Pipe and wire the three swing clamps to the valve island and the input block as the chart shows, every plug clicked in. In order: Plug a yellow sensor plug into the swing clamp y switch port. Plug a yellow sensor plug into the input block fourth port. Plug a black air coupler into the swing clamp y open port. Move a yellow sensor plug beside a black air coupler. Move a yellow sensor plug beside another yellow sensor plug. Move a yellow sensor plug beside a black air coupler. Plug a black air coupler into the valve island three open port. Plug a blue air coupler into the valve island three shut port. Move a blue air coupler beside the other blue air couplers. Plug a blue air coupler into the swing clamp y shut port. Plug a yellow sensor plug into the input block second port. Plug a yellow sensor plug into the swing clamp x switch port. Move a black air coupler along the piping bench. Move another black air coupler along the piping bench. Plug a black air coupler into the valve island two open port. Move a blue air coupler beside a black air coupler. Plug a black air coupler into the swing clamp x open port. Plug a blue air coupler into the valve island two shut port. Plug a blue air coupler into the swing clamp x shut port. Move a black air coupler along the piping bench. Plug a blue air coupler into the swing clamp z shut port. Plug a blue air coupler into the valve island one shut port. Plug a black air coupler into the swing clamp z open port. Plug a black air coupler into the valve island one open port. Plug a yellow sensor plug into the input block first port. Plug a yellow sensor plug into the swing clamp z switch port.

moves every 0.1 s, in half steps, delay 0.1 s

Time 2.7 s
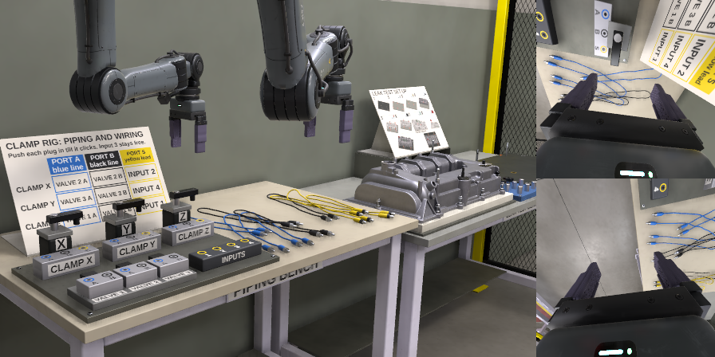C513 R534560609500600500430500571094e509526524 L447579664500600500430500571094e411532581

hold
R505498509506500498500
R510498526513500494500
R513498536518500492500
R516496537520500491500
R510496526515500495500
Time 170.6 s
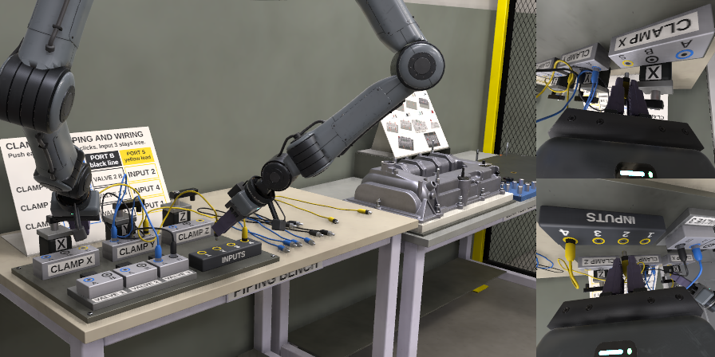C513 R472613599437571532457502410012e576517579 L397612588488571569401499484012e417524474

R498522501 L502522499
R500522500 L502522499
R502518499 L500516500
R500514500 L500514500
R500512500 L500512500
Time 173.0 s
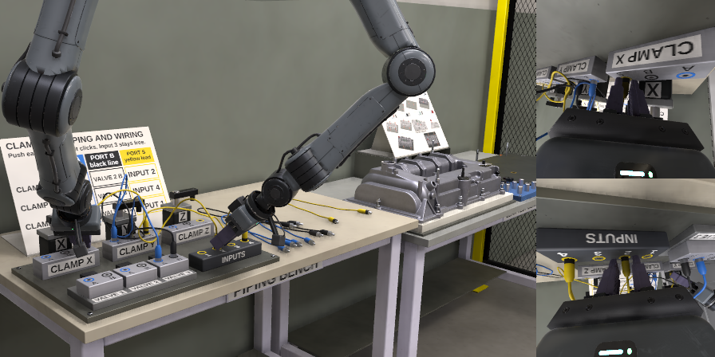C513 R472621599436570532456502410020e571520578 L397619588488570570401499484021e418526479

L502500499
R502496499 L501496496
R511482494 L502482487
R522468489 L505468475
R527458485 L506456471500498500500
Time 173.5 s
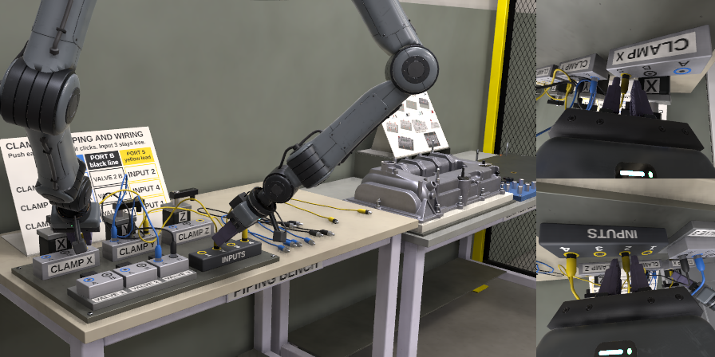C513 R474618598436570532456502410020e573519578 L397616586488570570401499484021e418525476

R525448486500498500500 L504450472500494500500e495478451
R518434490500492500500 L500440481500484500500
R510422493500486500500 L497430490500476500500
R505416496499484498500 L496426495500470500500
R502420499499484496500e539464544 L498428492497468499500
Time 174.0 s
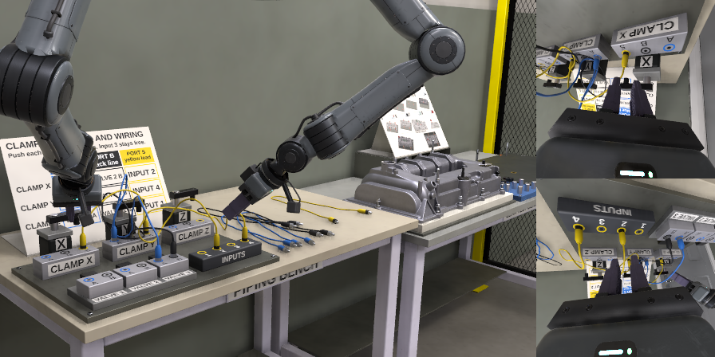C513 R479600595435571527463502407020e586509581 L398599580478571567405499470021e420520464

R506438505494490489500e529472539 L510438480492472496500
R511456507492500482500e516482524 L525450465487480493500
R515472508488506476500e507492510 L541468443481490491500
R518486511487510473500e501500502 L552482427473498488500
R521490514487512471500 L563490419470502484500
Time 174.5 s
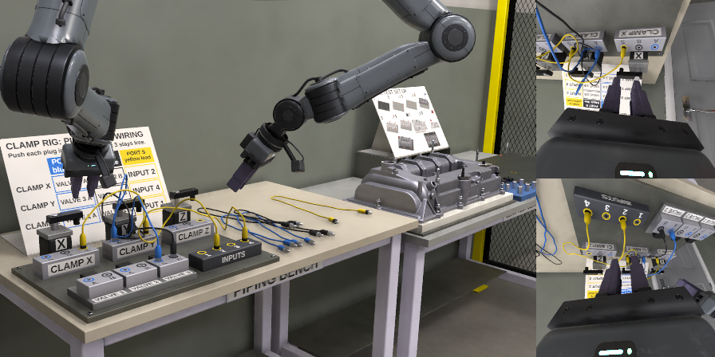C513 R482586597446582519466500406020e592502589 L405586570471580553412499453021e427518456

R519488513487514471500 L564492417467504483500
R521488514488514470500 L568494416467504483500
R521488512487512471500 L566492416470504484500
R518490511488510474500 L557494428472504486500
R513492508491508480500 L543496444477502488500
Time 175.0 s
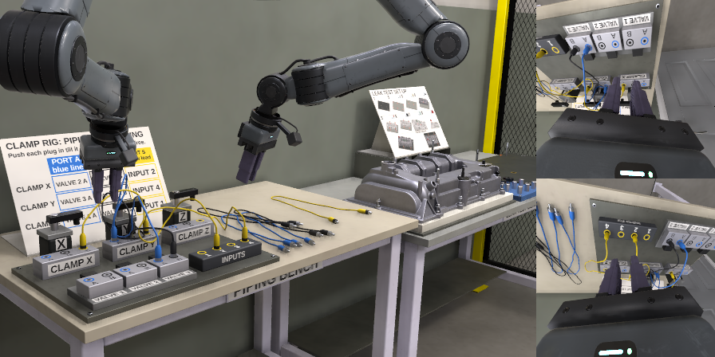C513 R488583600473595513455499411020e590505588 L422583547486595528410500456021e430509445

R508496504 L524498469487502493500
R503500501 L508500491
hold
hold
hold
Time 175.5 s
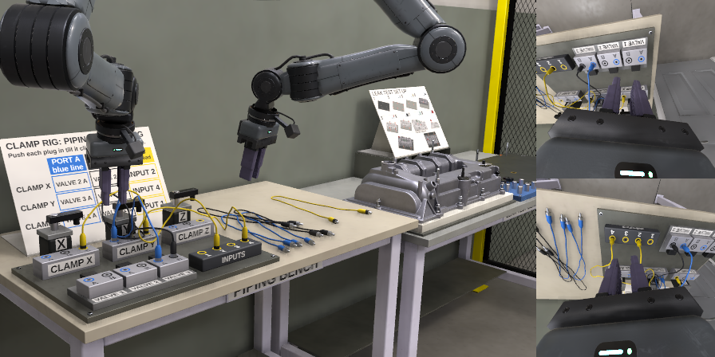C513 R489582601480597511452500412020e588507585 L427582541490597520410500457021e433507442

B505496499
B513491497
L499500504 B522485494
B530479492
B537473490
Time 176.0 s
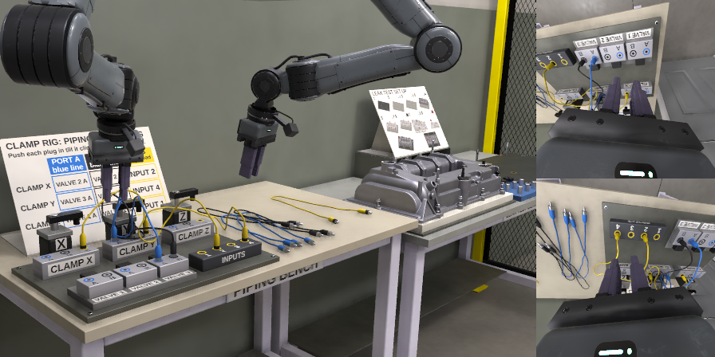C513 R489582609480597511451500413020e587507591 L425582550490597520409500458021e431507449

B543469488
B547466487
R498500501499500498500 B550464486
B552463486
B553463486
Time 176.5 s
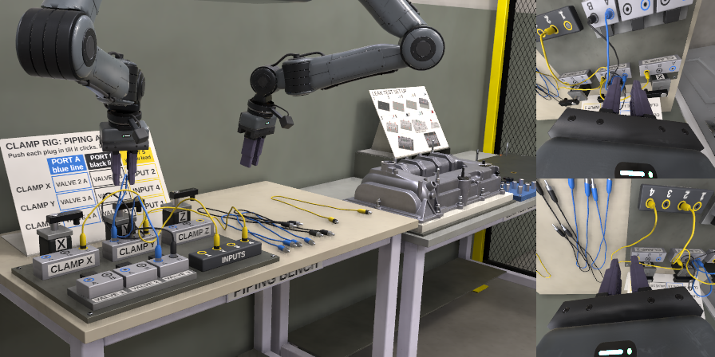C513 R488582641481597512447500415020e586508616 L422582585492597521407500462021e423507482

B552463486
B548465487
R502500499 B544469488
B538473490
B532477491
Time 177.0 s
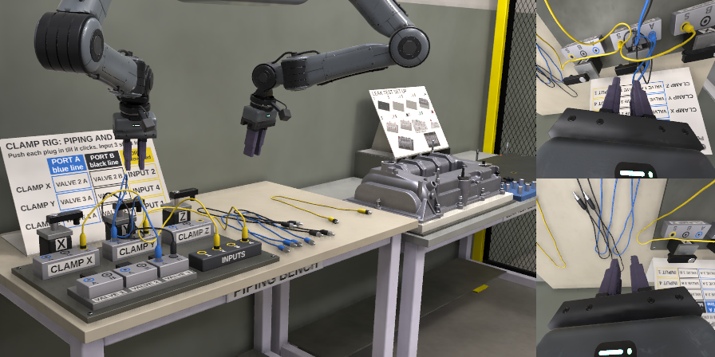C513 R489582674482597513443500418020e585508645 L420582622493597521406500467021e416507519

B524483493
B515489496
B507495499
hold
hold
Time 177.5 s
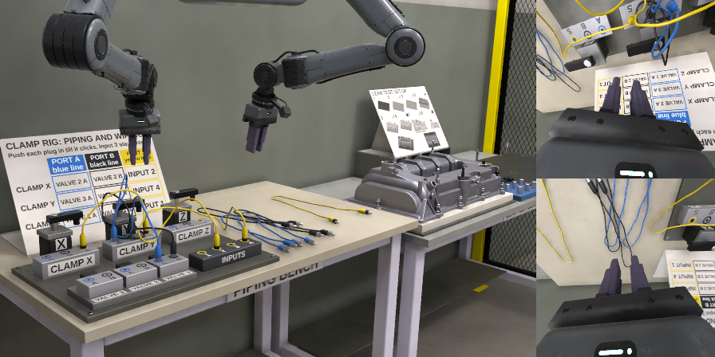C513 R490582685482597513441500419020e585508657 L420582634493597521405500469021e414507535

hold
hold
hold
R502512499496498495500
R508524498494496487500
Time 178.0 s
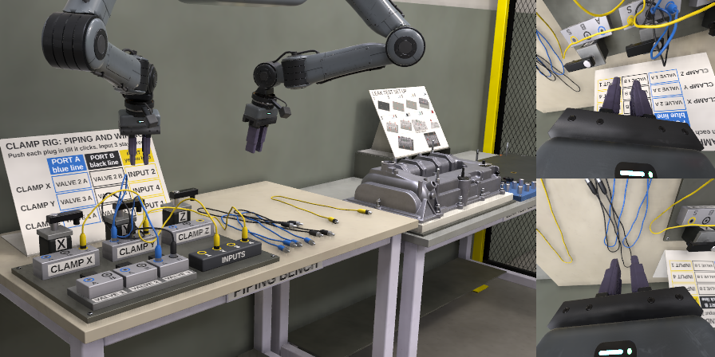C513 R490583685482598513442500419020e585508657 L420582634493597521405500469021e414507535

R511538494490492480500
R514548498488490474500
R515554493485490471500
R518554498484490469500
R518554496484490469500
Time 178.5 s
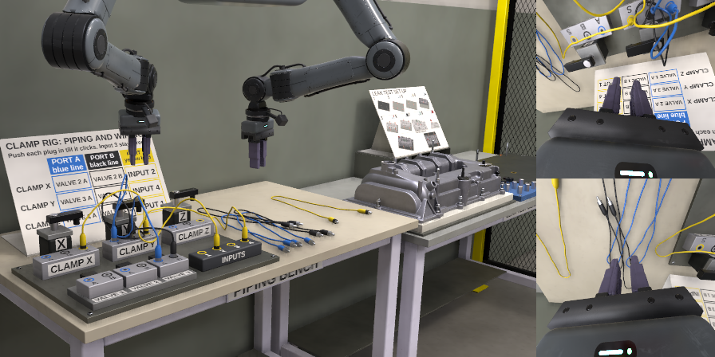C513 R494595684504600501449503414020e574516649 L420582634493597521405500469021e414507535

R518554496484490469500
R518554496484488469500
R516552497484488469500
R516552497486490469500
R516552499487490471500
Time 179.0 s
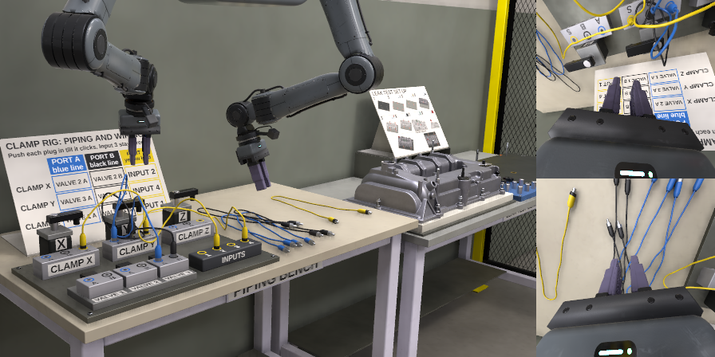C513 R499610683534593488459503409020e558525654 L420582634493597521405500469021e414507535

R516550497485490471500
R516544497485490473500
R510532499490492480500
R506522500494496487500
hold
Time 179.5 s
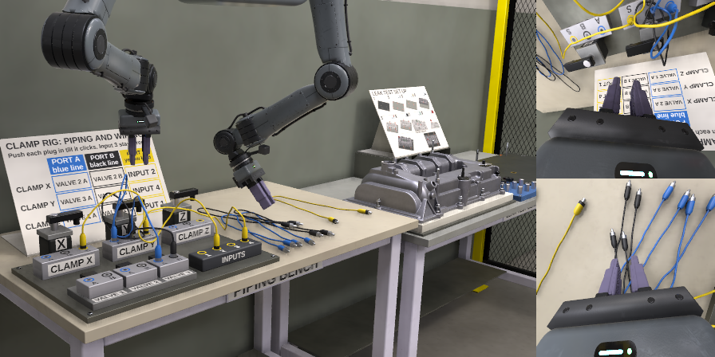C513 R503622683556581481468500405020e544530663 L420582634493597521405500469021e414507535

R502502499
R502500499500500500500
hold
hold
hold
